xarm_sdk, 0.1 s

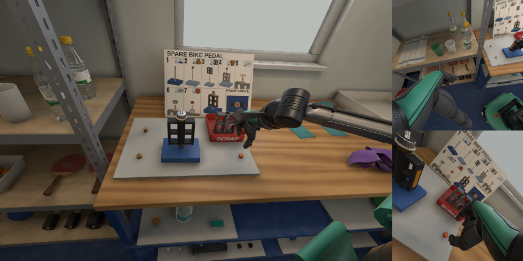R 412 -384 944, 6 -6 -100, 95 -31 7, 26, tips 15 18 124, 15 76 125, 7 43 74, -10 40 66, -21 39 60. L 401 346 1208, -31 -29 -91, -95 13 29, 96, tips 15 12 123, 21 -106 124, 4 -106 125, -13 -107 122, -28 -104 102. Base. Head -28 32. Camera 143 -42 1288, 67 -40 -63, -47 -88 7
right.set_servo_cartesian([412.4, -383.5, 943.9, 176.0, 2.2, 71.8])
right.set_gripper_position(233)
right.move_thumb(14.9, 18.2, 124.2)
right.move_index(15.3, 75.8, 125.2)
right.move_middle(6.6, 43.1, 74.3)
right.move_ring(-10.1, 40.1, 65.7)
right.move_little(-21.1, 39.4, 59.8)
left.set_servo_cartesian([401.2, 345.8, 1208.5, 162.3, -18.1, -92.0])
left.set_gripper_position(850)
left.move_thumb(15.0, 12.0, 123.1)
left.move_index(21.1, -105.7, 124.2)
left.move_middle(4.0, -106.2, 125.3)
left.move_ring(-12.5, -106.9, 121.5)
left.move_little(-28.1, -104.4, 102.2)
base.move(0.0, 0.0, 0.0)
head.move(-28.1, 31.6)

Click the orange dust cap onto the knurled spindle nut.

right.set_servo_cartesian([406.4, -393.1, 908.9, 178.6, -0.2, 65.1])
right.set_gripper_position(232)
right.move_thumb(14.8, 18.0, 124.4)
right.move_index(15.3, 76.5, 125.3)
right.move_middle(6.6, 43.1, 74.5)
right.move_ring(-10.1, 40.1, 65.6)
right.move_little(-20.9, 39.4, 59.9)
left.set_servo_cartesian([401.2, 345.9, 1208.5, 162.3, -18.1, -92.0])
